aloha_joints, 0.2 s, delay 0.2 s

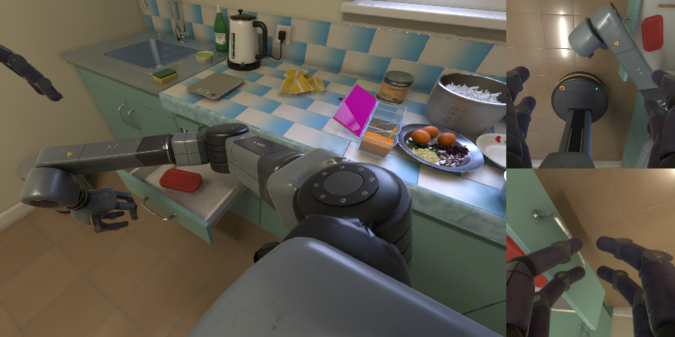R joints 65 30 -72 74 -130 100 153, 673 -180 110, 4 -37 -93, 42 85 -32, 16, tips 22 -18 175, 22 17 176, -22 17 176, -22 -17 176. L joints 131 4 -116 55 -45 98 -45, 609 -98 569, 0 0 -100, 0 -100 0, 151, tips 22 88 176, 22 -88 176, -22 -88 176, -22 88 176. Torso joints 440. Camera 93 -68 747, 38 -59 -71, -84 -54 0
[2.285, 0.065, -2.024, 0.962, -0.782, 1.706, -0.787, 1.00, 0.022, 0.088, 0.176, 0.022, -0.088, 0.176, -0.022, -0.088, 0.176, -0.022, 0.088, 0.176, 1.126, 0.526, -1.258, 1.285, -2.274, 1.743, 2.676, 0.10, 0.022, -0.018, 0.175, 0.022, 0.017, 0.176, -0.022, 0.017, 0.176, -0.022, -0.017, 0.176, 0.440]

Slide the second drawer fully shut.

[2.286, 0.065, -2.024, 0.963, -0.782, 1.705, -0.787, 1.00, 0.022, 0.088, 0.176, 0.022, -0.088, 0.176, -0.022, -0.088, 0.176, -0.022, 0.088, 0.176, 1.056, 0.374, -1.309, 1.051, -2.373, 1.669, 2.807, 0.06, 0.022, -0.017, 0.176, 0.022, 0.017, 0.176, -0.022, 0.016, 0.176, -0.022, -0.016, 0.176, 0.440]
